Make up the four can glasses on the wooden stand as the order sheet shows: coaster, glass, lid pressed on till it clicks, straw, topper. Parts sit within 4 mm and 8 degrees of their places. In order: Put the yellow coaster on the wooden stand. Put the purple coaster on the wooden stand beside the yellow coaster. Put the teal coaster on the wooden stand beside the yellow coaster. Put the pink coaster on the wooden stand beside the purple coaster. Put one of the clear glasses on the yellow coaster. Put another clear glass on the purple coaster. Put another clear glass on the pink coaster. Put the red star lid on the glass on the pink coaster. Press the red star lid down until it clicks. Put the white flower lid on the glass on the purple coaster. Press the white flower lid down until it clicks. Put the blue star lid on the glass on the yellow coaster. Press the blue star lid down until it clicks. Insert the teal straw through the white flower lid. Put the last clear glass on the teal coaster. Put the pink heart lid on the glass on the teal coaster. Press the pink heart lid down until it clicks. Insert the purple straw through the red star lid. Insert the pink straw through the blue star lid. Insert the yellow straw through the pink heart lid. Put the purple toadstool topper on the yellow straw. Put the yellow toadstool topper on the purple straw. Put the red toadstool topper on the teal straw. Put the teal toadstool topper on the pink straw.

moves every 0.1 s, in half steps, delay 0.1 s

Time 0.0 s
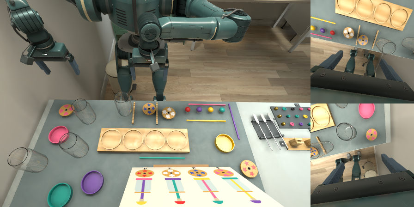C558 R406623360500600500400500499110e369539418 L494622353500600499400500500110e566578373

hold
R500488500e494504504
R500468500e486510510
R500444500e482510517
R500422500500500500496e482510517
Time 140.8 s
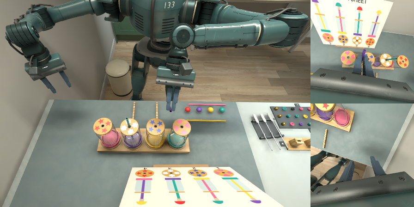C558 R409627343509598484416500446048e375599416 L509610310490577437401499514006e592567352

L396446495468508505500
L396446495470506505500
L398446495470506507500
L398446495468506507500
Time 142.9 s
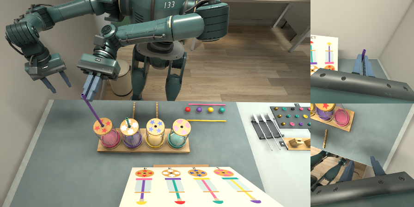C558 R409627343510598484416500446048e375599416 L450596309474526407404499527006e537562349

L500544500
L500562502
L500576502
L500582500
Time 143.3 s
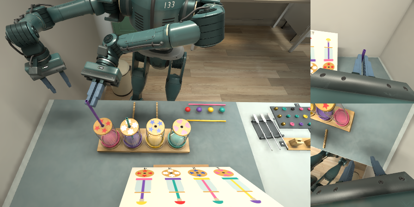C558 R409627343510598484416500446048e375599416 L450607309474526407404499527006e534568348

L500580500
L502574500
L502566500
L500548502
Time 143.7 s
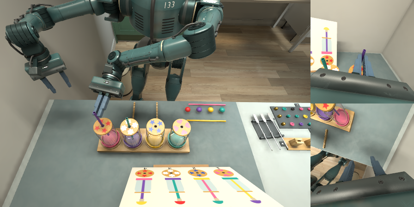C558 R409627343510598484416500446048e375599416 L450621309474526407404499527006e532575347

L500530502
L500514500
hold
hold
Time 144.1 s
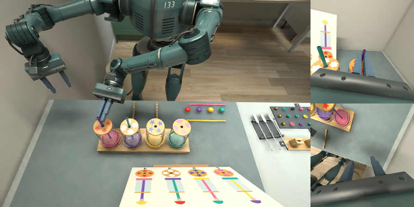C558 R409627343510598484416500446048e375599416 L450629309474526407404499527006e530579346

L500502500500500500515
hold
hold
hold
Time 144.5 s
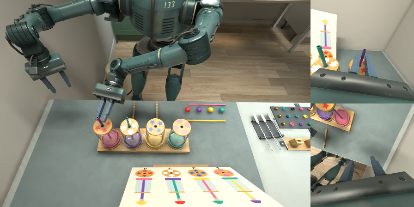C558 R409627342510598484416500446048e375599416 L450629309474526407404499527021e530580346

hold
hold
L500476500
L504450502500498502500
L514424506502494504500
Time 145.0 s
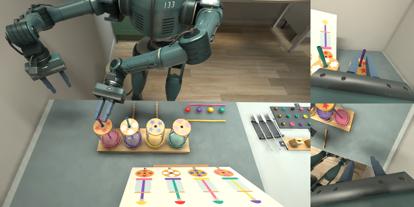C558 R409627342510598484416500446048e375599416 L450626309474525407404499527021e531576347

L526414509506490504500
L544434517512480508500
L561468524516472512500
L569502528516470514500
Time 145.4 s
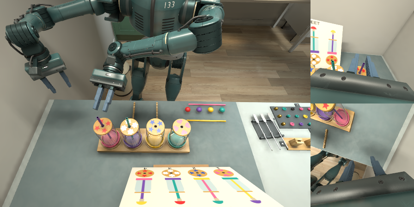C558 R409627343510598484416500446048e375599416 L458611312483531406402493516021e537568347

L571524528518470513500e518494497
L571540530518468513500e512490500
L569542530518468513500e510488502
L569544530518468513500e510482504
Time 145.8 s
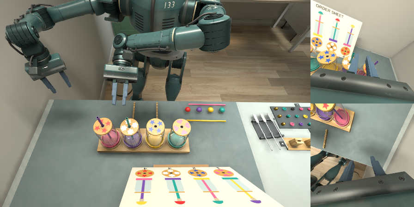C558 R409627342510598484416500446048e375599416 L471615317497541409401484496021e540567346

L571544530518468513500e516486502
L571546532518468513500e516488502
L569544532518468513500e516484504
L569544532518468513500e522486501
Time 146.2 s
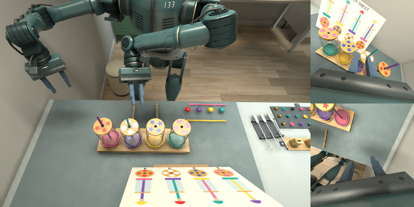C558 R409628343510598484416500446048e375599416 L488626324514554417409475468021e545563347

L567544534518470513500e530502495
L567544534518470511500
L567542532518468511500
L567542532518468513500
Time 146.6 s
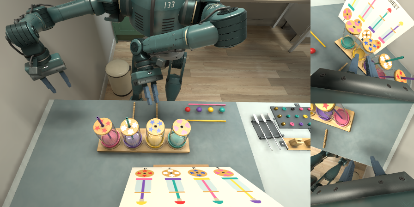C558 R409627343510598484416500446048e375599416 L502635331526567430421473445021e553565345

L565544534518470513500
L565544536518470513500
L565542536518470513500
L563542536518470513500
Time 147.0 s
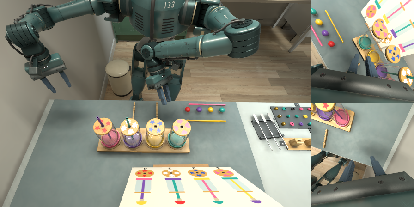C558 R409627342510598484416500446048e375599416 L514643337532577444436474428021e562570343

L563542534518468511503
L563542534518468511500
L563542536518470513500
L563542536518470513500
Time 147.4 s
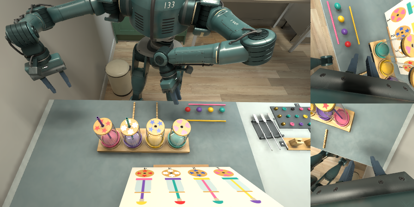C558 R409627342510598484416500446048e375599416 L530653346535587466460481411024e581578345

L563542536518470513500
L563540536518470513500
L561540536516470514500
L559544534516470512500
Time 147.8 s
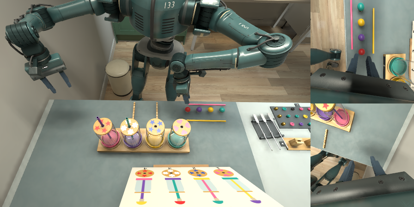C558 R409627342510598484416500446048e375599416 L543662353531594485482490402024e599585352

L553550531516474512500
L533550519510482508500e541522529
L514544510e510514506
L502526502
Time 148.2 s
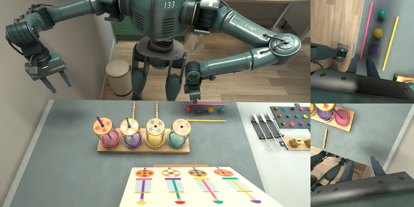C558 R409627343510598484416500446048e375599416 L553671358525597498498499400024e608589358

L500508498500500500500
hold
L500500500
L500502500500500500497
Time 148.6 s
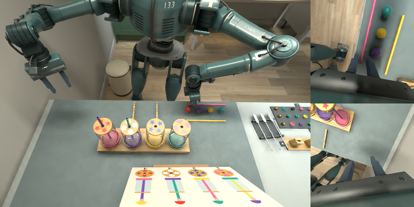C558 R409627343510598484416500446048e375599416 L553675358525597499499499400024e608591358

L500514500
L500526498500500500494
L500528500
L500520498
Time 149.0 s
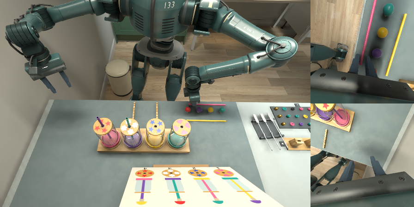C558 R409627343510598484416500446048e375599416 L553678358525597499499499400017e607593357

L500512500
L500504500
hold
L500500500500500500482
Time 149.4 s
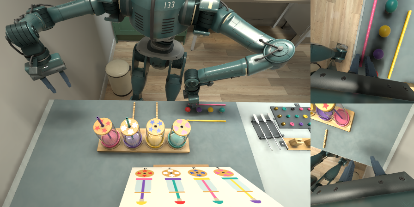C558 R409627343510598484416500446048e375599416 L553680358525597499499499400018e607593357

hold
hold
hold
hold
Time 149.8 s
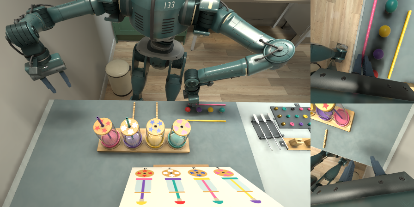C558 R409627343510598484416500446048e375599416 L553680358525597499499499400006e607593357

hold
L500476500
L498448498500500502500
L492420492500500508500
L484404484500500514500
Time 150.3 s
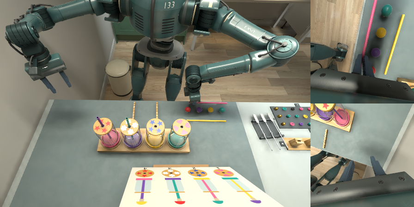C558 R409627343510598484416500446048e375599416 L552670357523597499499499400006e610589360

L471400473501500522500e533456533
L463406465501500530500
L455414459501500536500
L455424459501500536500
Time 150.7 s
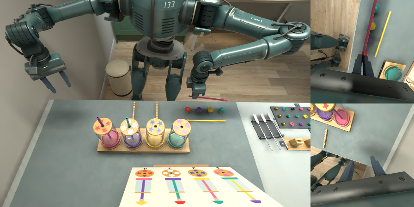C558 R409627343510598484416500446048e375599416 L545650351503600499499499400006e617582367

L463440463501500530500
L473458473499500522500
L486478486498500514500
hold
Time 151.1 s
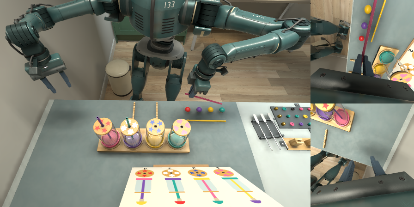C558 R409627343510598484416500446048e375599416 L539640345486599499499499400006e619582370

hold
L500502500
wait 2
L490484490500500508500
L477466481500500516500
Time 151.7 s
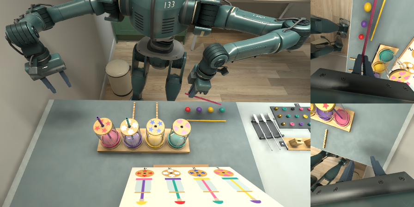C558 R409627343510598484416500446048e375599416 L539640345485599499499499400006e619582370

L467446469501500526500
L457430461501500534500
L455422457501500540500
L453422455499500540500e498490500
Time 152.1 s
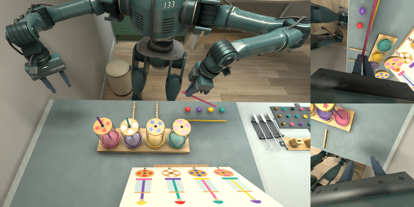C558 R409627343510598484416500446048e375599416 L531627338465593500499499400006e619581370

L453420455499498540500
L453420455499500540500
L455420455499500540500
L457420457501500538500
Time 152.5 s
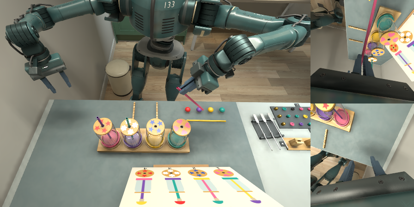C558 R409627343510598484416500446048e375599416 L521610329439579500499499400006e617580368

L455418457501500538500
L455418457499498540500
L457420455499498540500
L459422457499500540500e477502477
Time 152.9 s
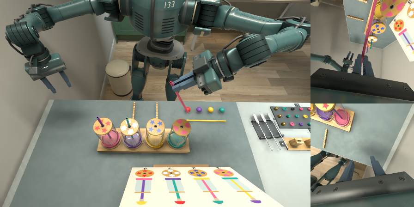C558 R409627342510598484416500446048e375599416 L511593320419559500500500400006e613580364

L459434455499500540500e475508475
L459456457499498538500e477516477
L465508465501498532500
L475554473501500524500
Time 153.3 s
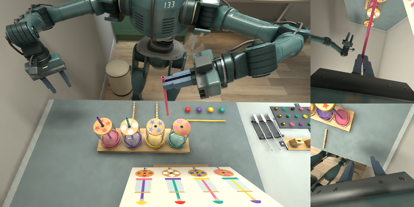C558 R409628343510598484416500446048e375599416 L503581311406534500500500400006e609584359

L488568484500500514500
L496556496
L500530502
hold
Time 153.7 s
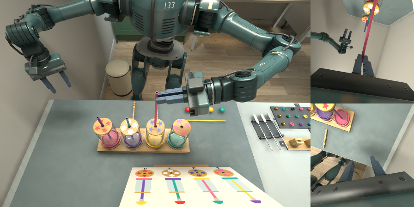C558 R409627342510598484416500446048e375599416 L500592308403526500500500400006e608590358

hold
hold
L500506500
L502512498
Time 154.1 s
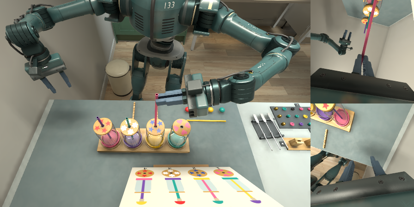C558 R409627343510598484416500446048e375599416 L500594308403526500500500400006e609591359

L502516498
L502520500
L500534500
L500548500
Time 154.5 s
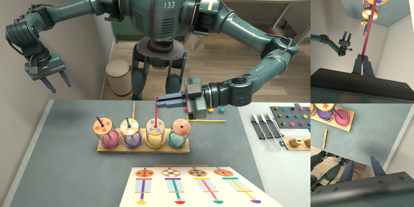C558 R409627343510598484416500446048e375599416 L500598308403526500500500400006e609592359

L500562500
L500574500
L500580502
L500580500e498528502
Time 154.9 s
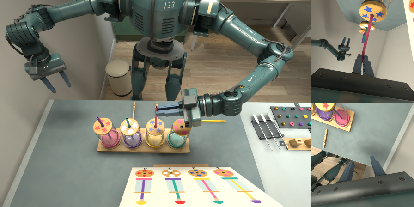C558 R409627343510598484416500446048e375599416 L500614308403526500500500400006e609600359

L500572500498500500500
L500562500
L500544500
L500528500
